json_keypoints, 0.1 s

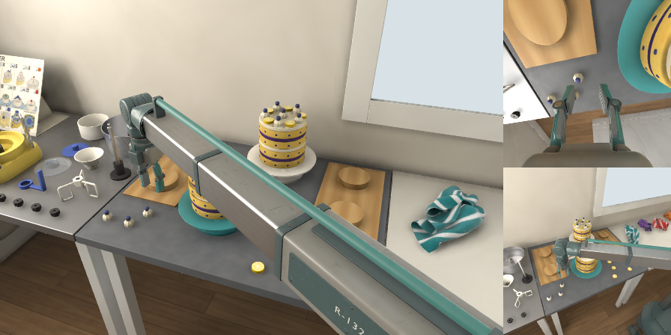R 801 -478 890, -1 0 -100, -99 17 1, 41. Base. Camera 240 240 1523, 29 -78 -56, -94 -34 -1
{"arm": {"points": [802.2, -478.4, 1010.4, 831.7, -483.3, 890.2, 771.1, -473.1, 890.6]}, "base": [0.0, 0.0, 0.000]}

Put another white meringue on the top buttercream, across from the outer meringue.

{"arm": {"points": [824.3, -468.8, 964.4, 853.8, -478.1, 844.4, 794.9, -460.5, 844.4]}, "base": [-0.1, 0.0, 0.000]}
